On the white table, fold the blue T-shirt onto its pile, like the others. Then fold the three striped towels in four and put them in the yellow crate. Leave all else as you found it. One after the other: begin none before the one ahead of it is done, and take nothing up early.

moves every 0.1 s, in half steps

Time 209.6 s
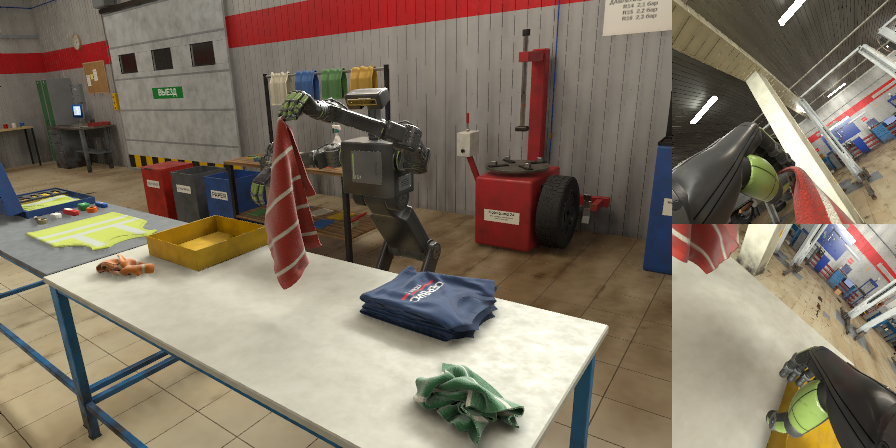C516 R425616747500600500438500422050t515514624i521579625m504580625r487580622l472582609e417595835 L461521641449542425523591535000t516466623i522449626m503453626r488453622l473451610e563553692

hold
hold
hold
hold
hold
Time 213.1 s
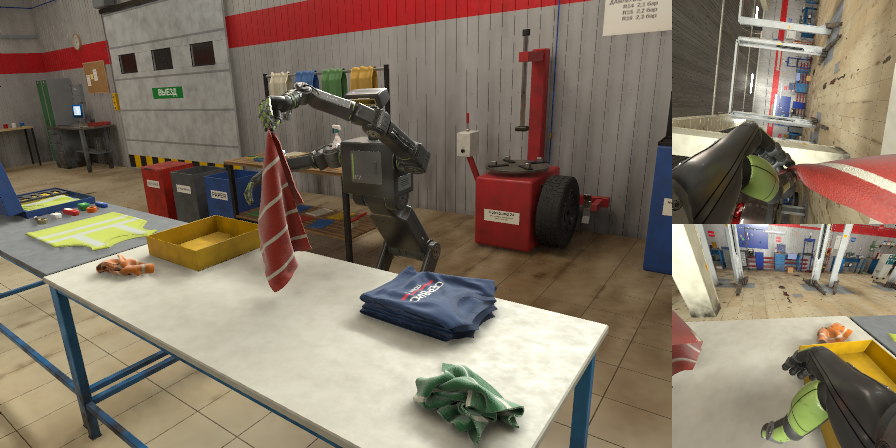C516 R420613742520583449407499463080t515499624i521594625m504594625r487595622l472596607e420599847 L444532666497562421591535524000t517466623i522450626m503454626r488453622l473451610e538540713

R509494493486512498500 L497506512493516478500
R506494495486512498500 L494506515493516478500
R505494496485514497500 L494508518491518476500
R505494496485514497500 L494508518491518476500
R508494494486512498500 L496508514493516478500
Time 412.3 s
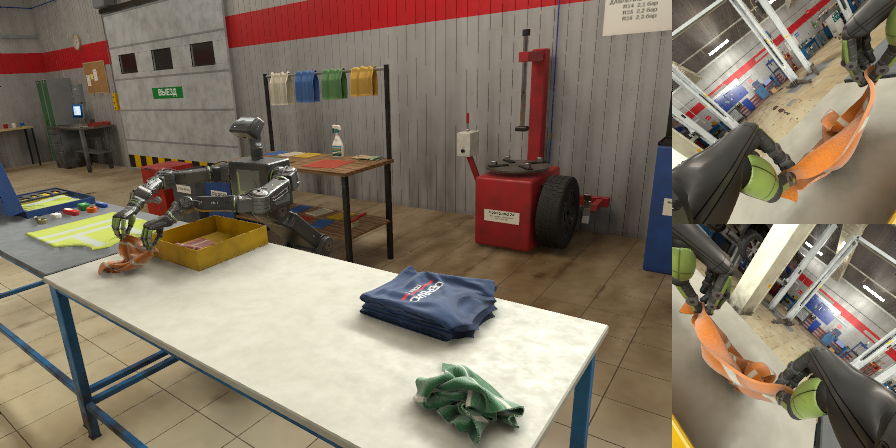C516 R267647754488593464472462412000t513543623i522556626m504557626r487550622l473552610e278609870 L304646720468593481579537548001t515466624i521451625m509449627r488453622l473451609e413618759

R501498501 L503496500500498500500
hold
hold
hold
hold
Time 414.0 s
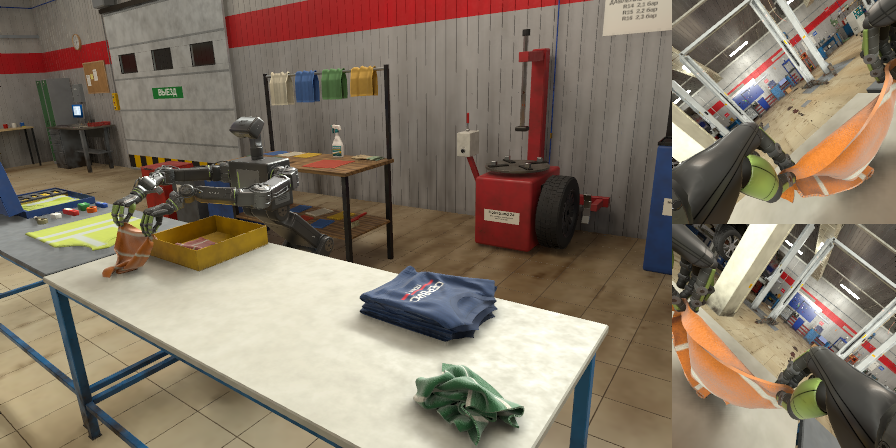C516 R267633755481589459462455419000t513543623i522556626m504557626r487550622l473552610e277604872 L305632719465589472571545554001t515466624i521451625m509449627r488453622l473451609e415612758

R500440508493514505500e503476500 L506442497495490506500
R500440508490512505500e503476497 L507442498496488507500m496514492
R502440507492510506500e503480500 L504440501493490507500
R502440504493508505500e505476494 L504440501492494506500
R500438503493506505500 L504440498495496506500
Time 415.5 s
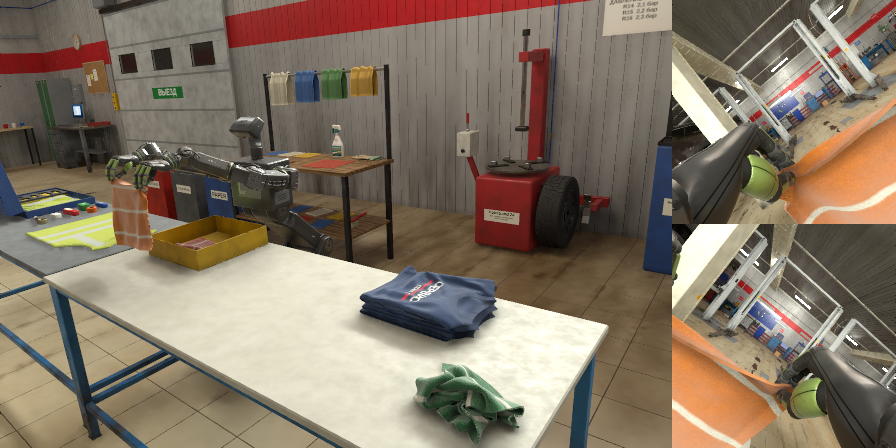C516 R265584756460576448454435440000t513545622i523555626m505556626r487549622l473551610e282586870 L306583717456576452551565556001t514465624i522450625m506448627r488453622l473451609e411593762

R499438504495506506500 L507440495492494506500
R496438504493508505500 L507440495495494506500
R496444504493506505500 L507444495495496506500
R496464504496504504500 L507466495
L507488495497498500500
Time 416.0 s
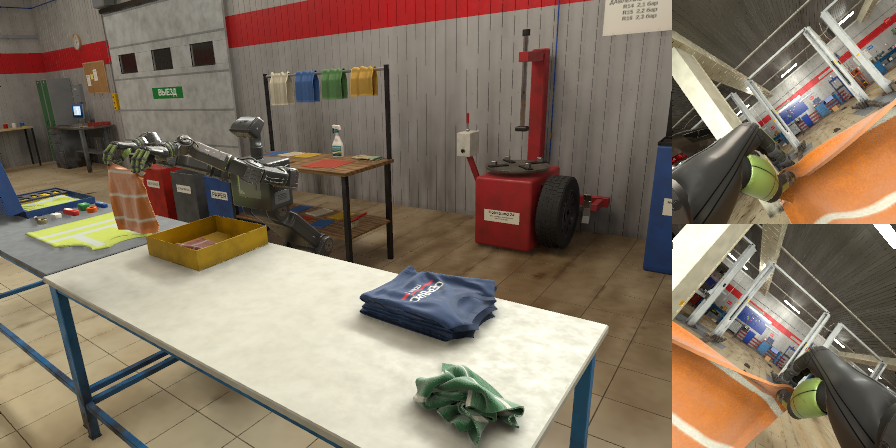C516 R265570756455571446454430446000t513545622i522555626m505557626r487549622l473551610e285581868 L306569717454571447546571554001t514465624i522450626m506448627r488453622l473451609e408587764

R496498504
L507500493
hold
hold
R497494506e500492503 L507494495e501490501
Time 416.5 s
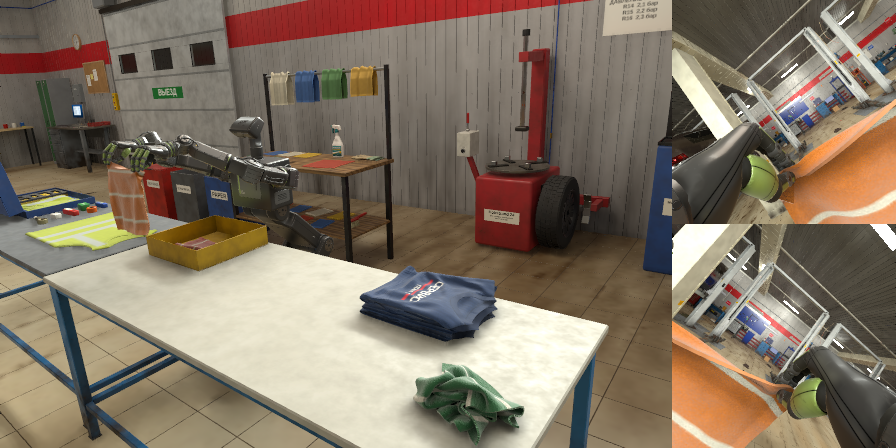C516 R265570756455571446454429446000t513545622i522555626m505557626r487549622l473551610e285581868 L306568717454571447546571554001t514465624i522450626m506448627r488453622l473451609e408587764

R496482504e500480503 L507482495e501478501
R496464504e500468500 L507466495e500466500
R497452506e501458499 L507454495500498500500e499458501
R497448506e501456499 L507448495e497454503
R496450504e501458499 L507450495e499458501
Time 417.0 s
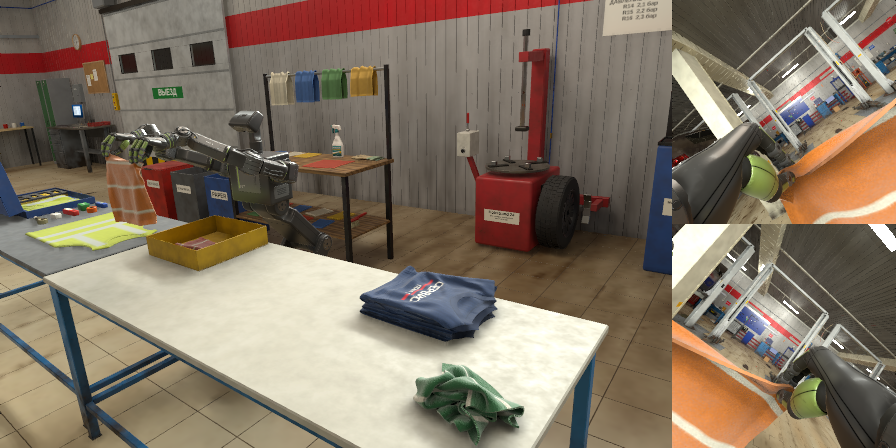C516 R265560756455571446454429446000t513545622i522555626m505557626r487549622l473551610e286571868 L306559717454571447546571554001t514465624i522450626m506448627r488453622l473451609e408577765

R496454504e500458500 L507454495e500460500
R496458504e500460500 L507460495e500460500
R496460504e500464500 L507462495e500462500
R497462506e499464499 L507462495e500464500
R497464506e497464500 L507464495e500466497
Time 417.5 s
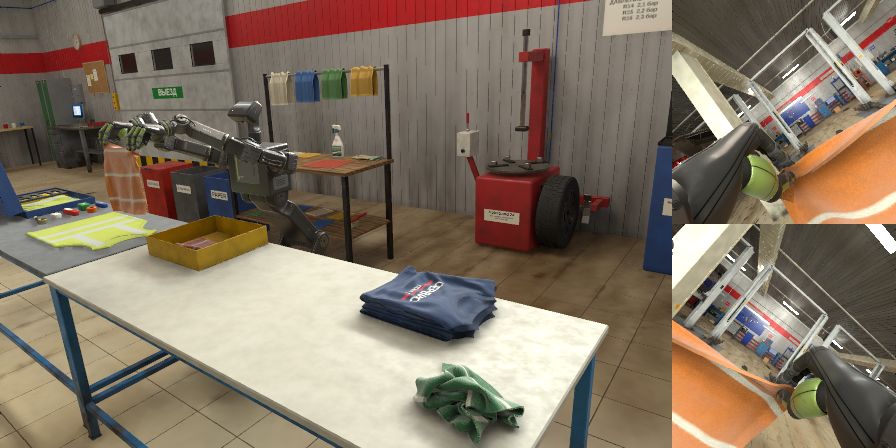C516 R265548756455571446454429446000t513545622i522555626m505557626r487549622l473551610e286560868 L306547717454571447546571554001t514465624i522450626m506448627r488453622l473451609e408565765

R496472504e496468502 L507472495e503470494
R496486504e496482502 Le504484496
L507500495
hold
hold
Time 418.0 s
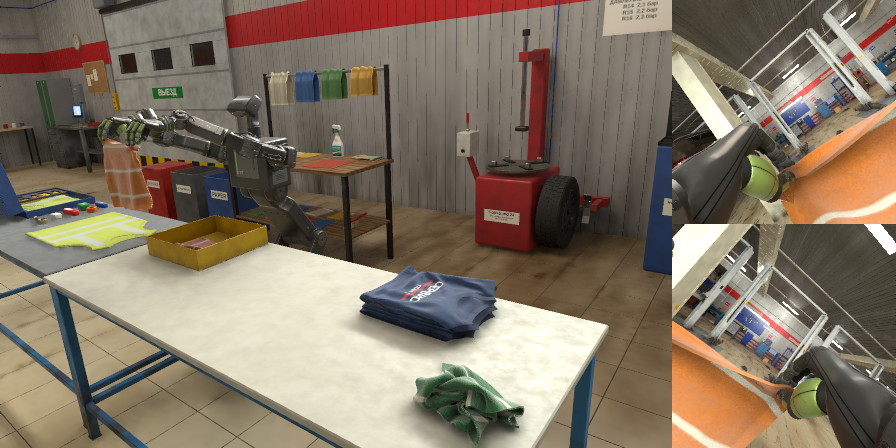C516 R265545756455571446454429446000t513545622i522555626m505557626r487549622l473551610e285555868 L306544717454571446546571554001t514465624i522450626m506448627r488453622l473451609e408561765

hold
hold
hold
hold
hold
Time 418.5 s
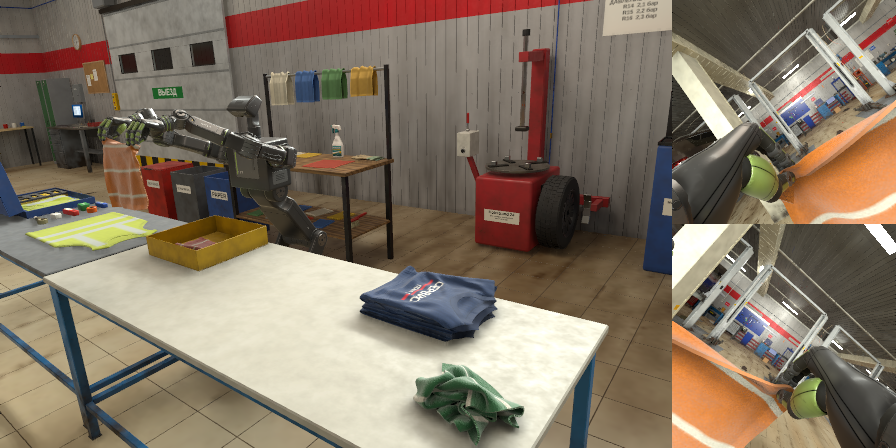C516 R265545756455571446454429446000t513545622i522555626m505557626r487549622l473551610e285555868 L306543717454571446546571554001t514465624i522450626m506448627r488453622l473451609e408561765

hold
hold
hold
hold
hold
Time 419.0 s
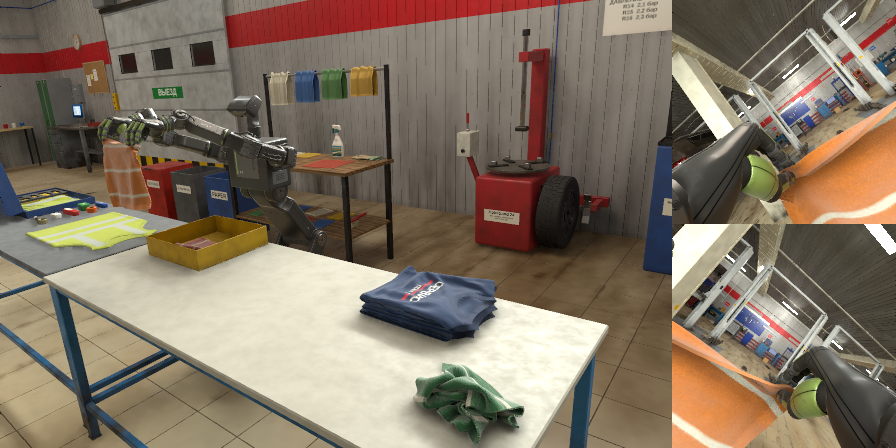C516 R265545756455571446454429446000t513545622i522555626m505557626r487549622l473551610e285555868 L306543717454571446546571554001t514465624i522450626m506448627r488453622l473451609e408561765

hold
hold
hold
hold
hold
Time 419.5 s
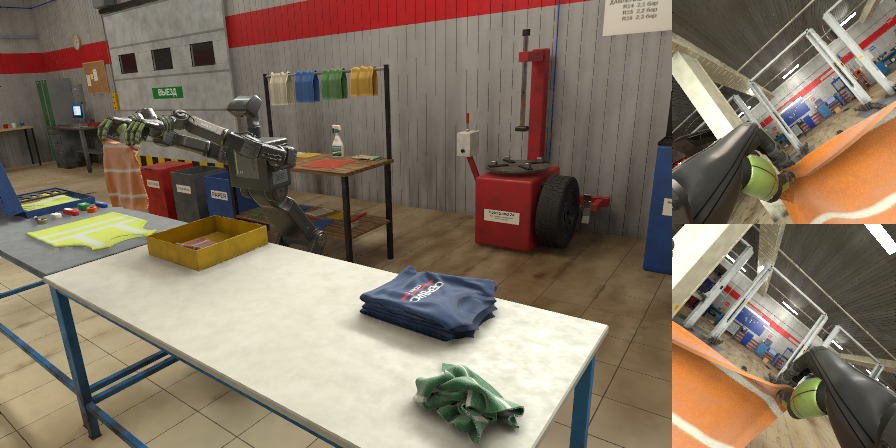C516 R265545756455571446454429446000t513545622i522555626m505557626r487549622l473551610e285555868 L306543717454571446546571554001t514465624i522450626m506448627r488453622l473451609e408561765

hold
hold
hold
hold
hold
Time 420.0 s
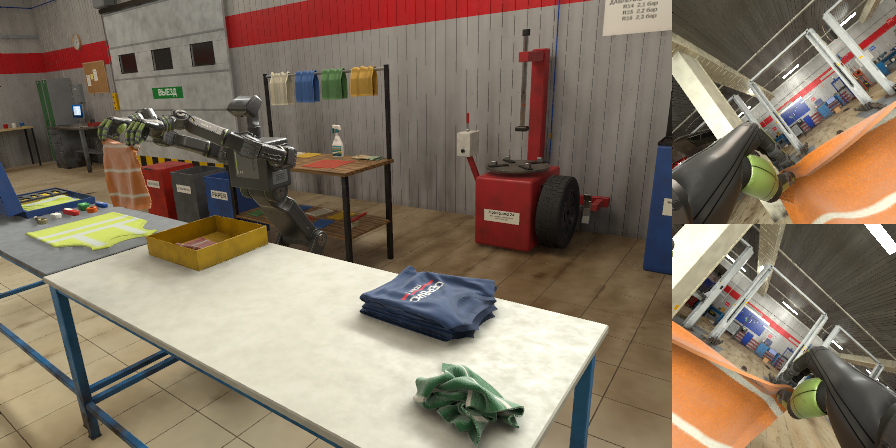C516 R265545756455571446454429446000t513545622i522555626m505557626r487549622l473551610e285555868 L306543717454571446546571554001t514465624i522450626m506448627r488453622l473451609e408561765

hold
hold
hold
hold
hold
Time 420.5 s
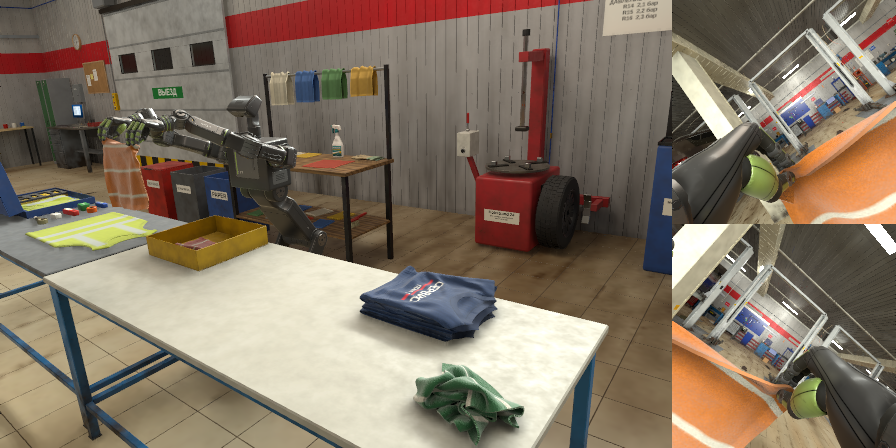C516 R265545756455571446454429446000t513545622i522555626m505557626r487549622l473551610e285555868 L306543717454571446546571554001t514465624i522450626m506448627r488453622l473451609e408561765

hold
R500502506503502500500 L508518497501498499500
R504506504504502498500 L511536500503498497500
R521518501506500497500 L530544495504498496500
R539530496507498495500 L549544491505498494500
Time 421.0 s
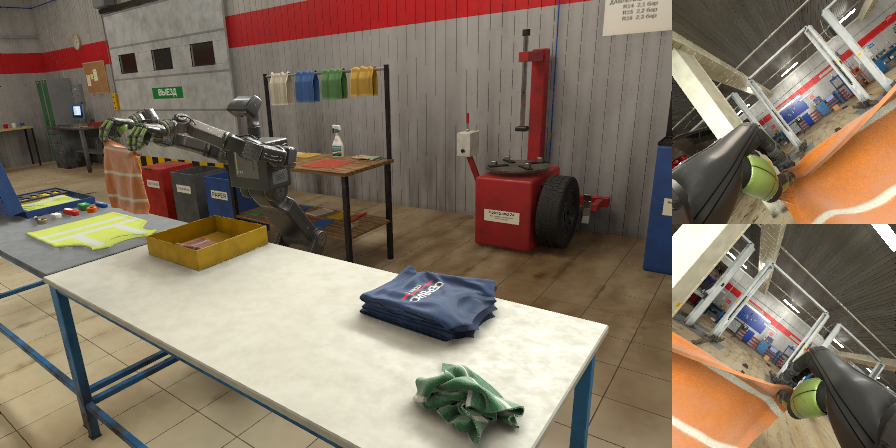C516 R267547756456573447453431444000t513545622i522555626m505557626r487549622l473551610e285555867 L308549718455572448547569555001t514465624i522450626m506448627r488453622l473451609e411564763

R548536492508498494500 L559544489507498493500
R548538492508498494500 L559542489507498493500
R546538494508496494500 L559544489508498491500
R545538495510496495500 L556544489508500491500
R545538495510498495500 L555544491507500493500
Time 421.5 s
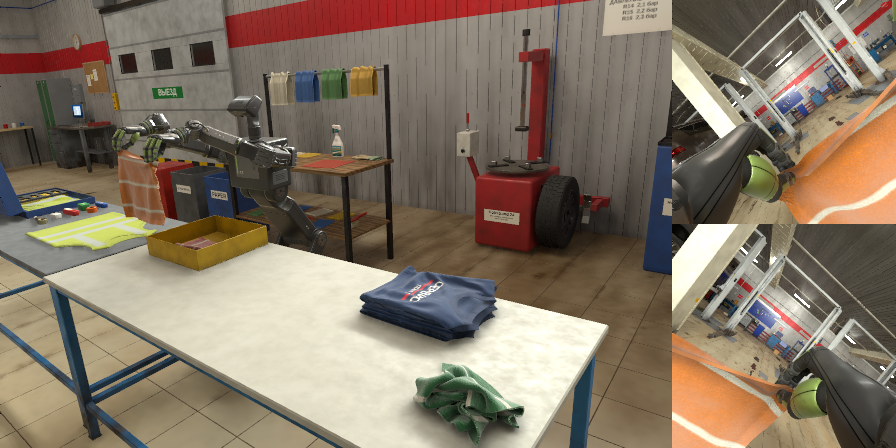C516 R281557754461578451452438438000t513545622i522555626m505556626r487549622l473551610e287557863 L322561716460578452550562560001t514465624i522450625m506448627r488453622l473451609e424570757

R545538495508498494500e509502484 L556544492507498493500e551516489
R545538495507496495500 L556544492508498494500
R546536494507496495500 L558544491508500494500
R546538494508498494500 L555544491508500491500
R545538495508498494500 L555542491508500491500
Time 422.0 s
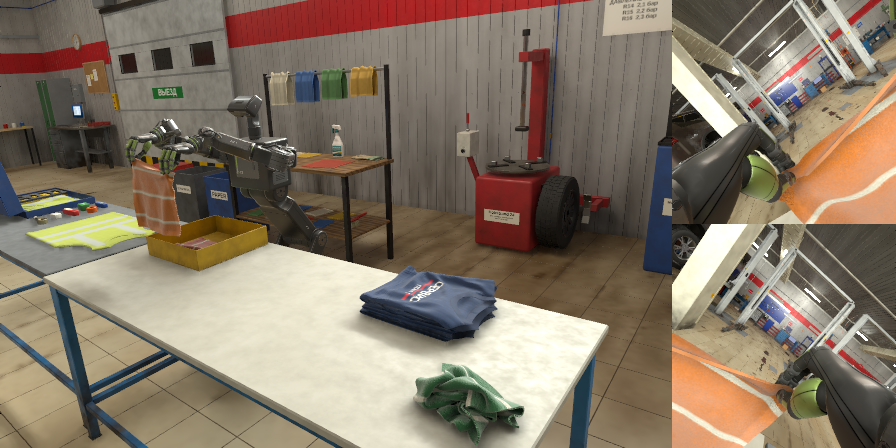C516 R294567751467583456451444433000t513545622i522555626m505556626r487549622l473551610e289558858 L336572714464583458554556564001t514466624i522450625m506449627r488453622l473451609e438575755

R545538495508496494500 L556544492508498491500
R545538495508496494500 L556544492507498493500
R545536495508498494500e516506477 L555544494507500493500
R542534495508498494500e516504480 L552542494507500493500
R523520499506498497500 L534526496
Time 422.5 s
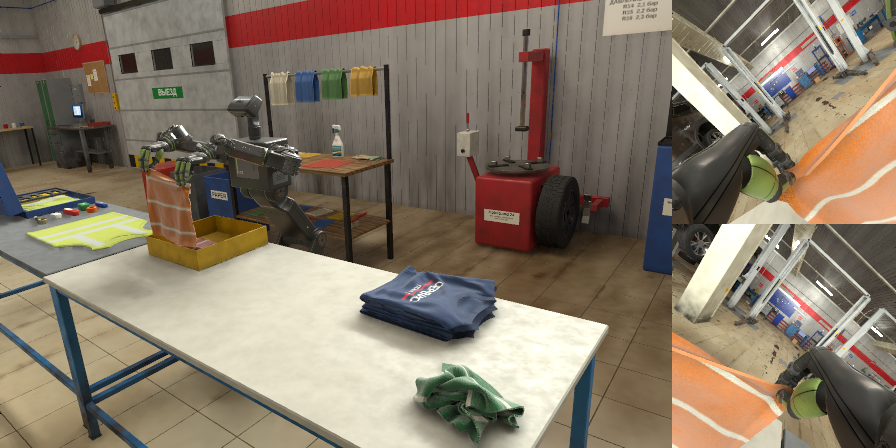C516 R308578749473588460450452428000t513545622i522555626m505557626r487549622l473551610e293560852 L350583712469588463556548567001t514466624i522451625m506449627r488453622l473451609e450580756

R504508504
hold
hold
hold
hold
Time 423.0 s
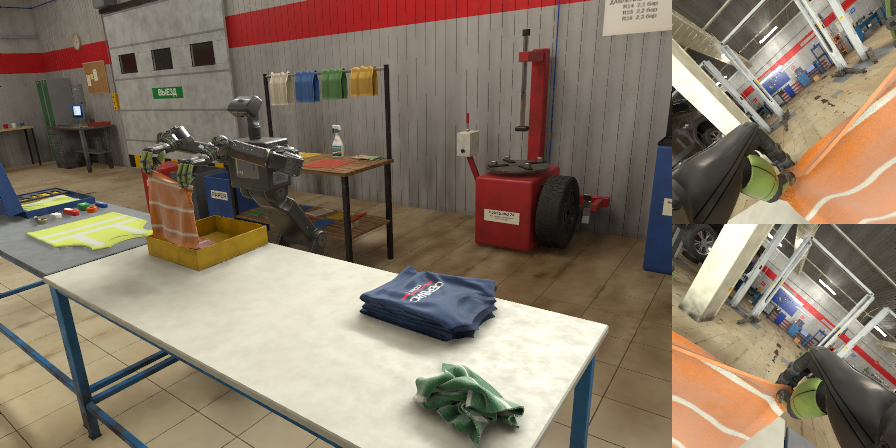C516 R309579749473588461450453427000t513545622i522555626m505557626r487549622l473551610e293560852 L351585712469588464557548567001t514466624i522451625m506449627r488453622l473451609e452580756

B500502500
B499507499
B498515499
B498523498
B497530498
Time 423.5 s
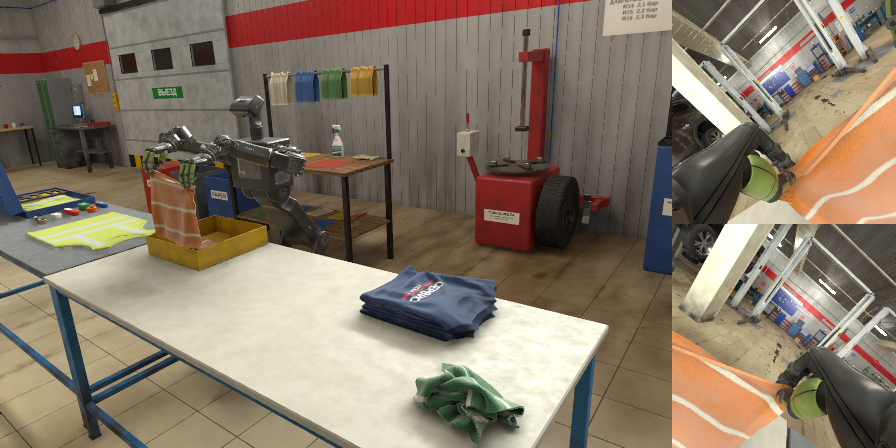C516 R312579747474588461450453427000t513545622i522555626m505557626r487549622l473551610e298560849 L354584710469588463557548567001t514466624i522451625m506449627r488453622l473451609e456580753

B496536498
B496542497
B496547496
B495552496
R497500503 B494556497
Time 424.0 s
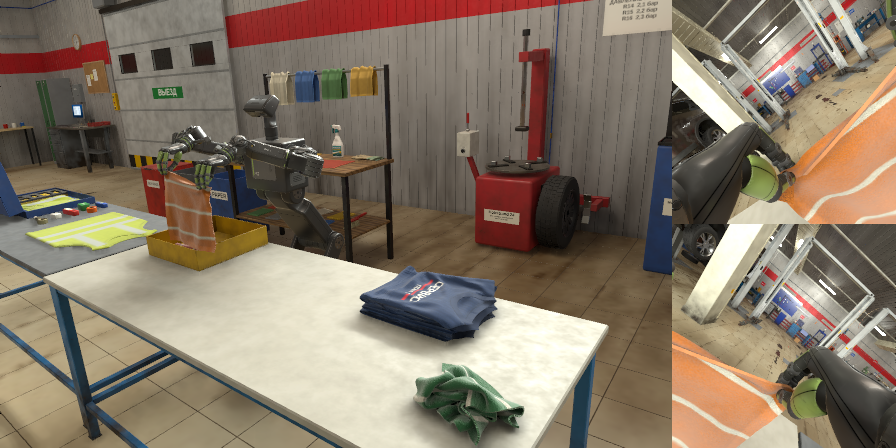C516 R332579735473588461449453428000t513545622i522555626m505557626r487549622l473551610e318560838 L373585697469588464558548566001t514466624i522451625m506449627r488453622l473451609e475580739

B494558496
B494560496
B494561496
B494560496
B495559496
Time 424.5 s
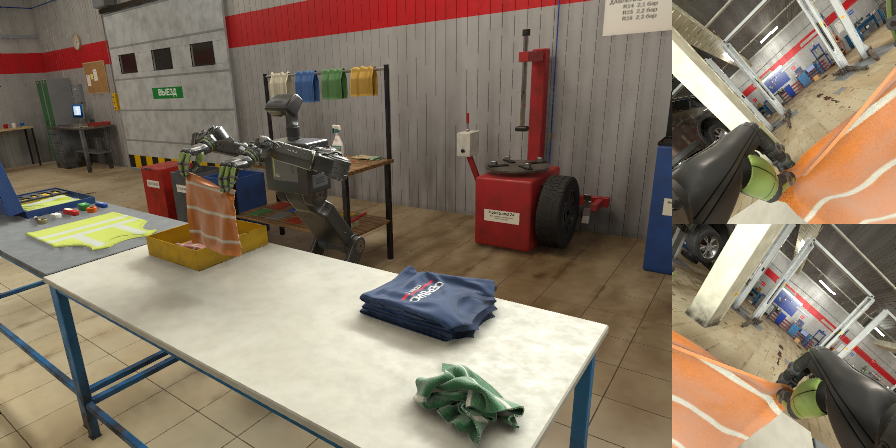C516 R359579718472588462448453429000t513545622i522555626m505557626r487549622l473551610e346560822 L400585680468588465559548566001t514466624i522451625m506449627r488453622l473451609e501580721

B495557496
B495555496
Lt505464483 B495551496
B495546496
B495541497
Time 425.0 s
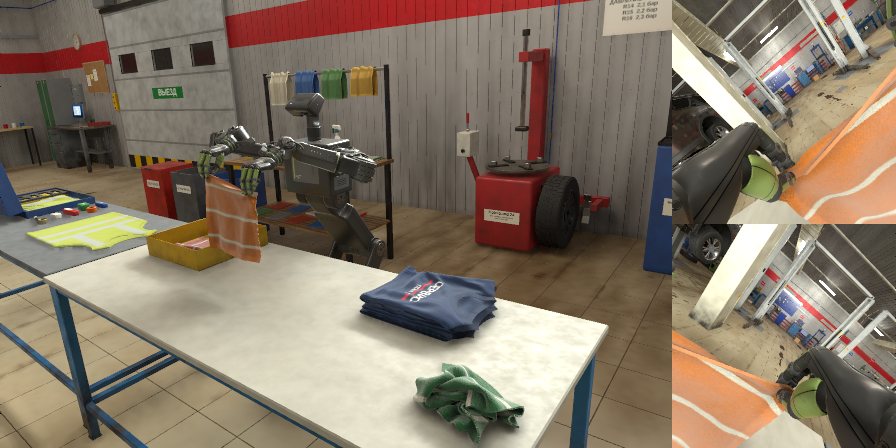C516 R381579703472588463447453429000t513545622i522555626m505557626r487549622l473551610e370560807 L421585664467588465560548565001t514466624i522450625m506449627r488453622l473451609e524580704

B496535498
B497529498
B498521498
B499514499
B500507500
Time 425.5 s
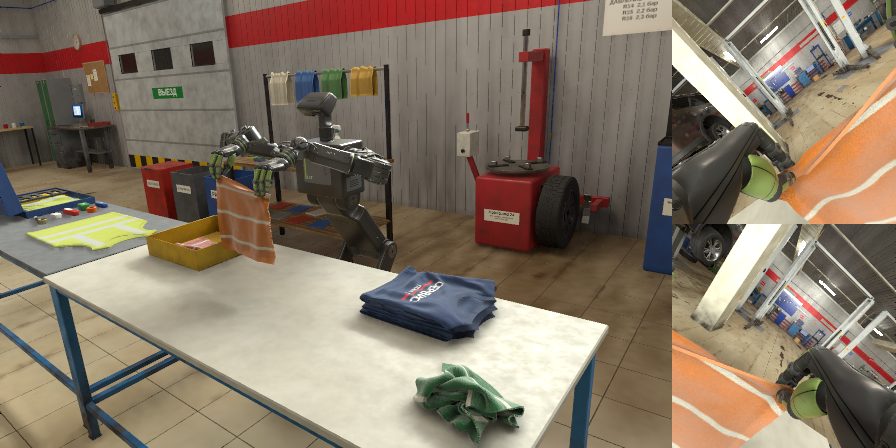C516 R392579695471588463447453430000t513545622i522555626m505557626r487549622l473551610e382560800 L432585657467588465560548564001t514465624i522450625m506449627r488453622l473451609e534580695

hold
hold
hold
hold
hold
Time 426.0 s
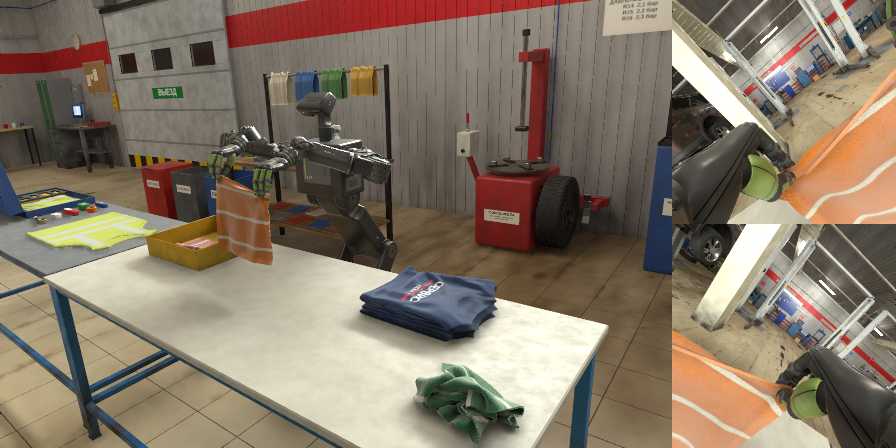C516 R392579696472588463446453430000t513545622i522555626m505557626r487549622l473551610e382560799 L432585657467588465560548564001t514465624i522450625m506449627r488453622l473451609e535580695

hold
hold
hold
R499498504500500500500 L499496504500500500500
hold
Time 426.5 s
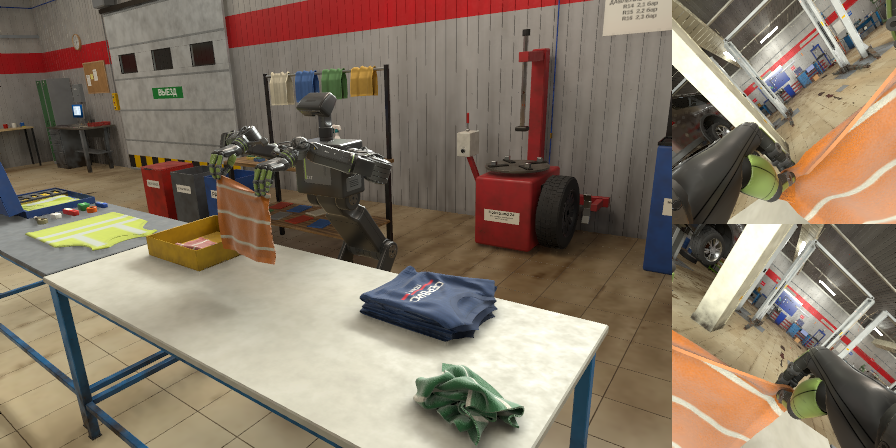C516 R393579695471588463447453430000t513545622i521555626m505557626r487549622l473551610e382560799 L432584657467588465560548564001t514465624i522450625m506448627r488453622l473451609e535580695

hold
hold
hold
hold
hold
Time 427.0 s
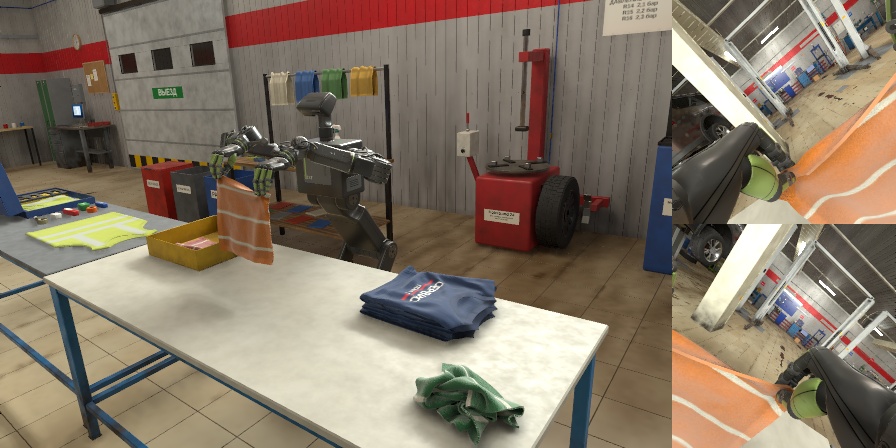C516 R393579695471588462447453430000t513545622i521555626m505557626r487549622l473551610e382560799 L432584657467588465560548564001t514465624i522450625m506448627r488453622l473451609e535580695

hold
hold
hold
hold
hold
